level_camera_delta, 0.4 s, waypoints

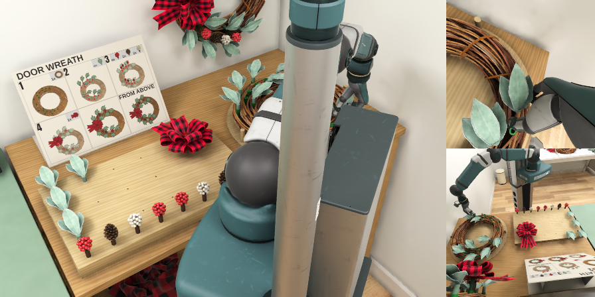R 330 879 1210, -59 80 -9, 79 60 13, 4, tips 18 38 125, 17 70 108, 6 43 75. Base. Camera 940, -2 64 77, 100 3 0

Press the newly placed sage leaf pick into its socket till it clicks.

R508489495500514500499t500500500i500500500m500500500 B500500500
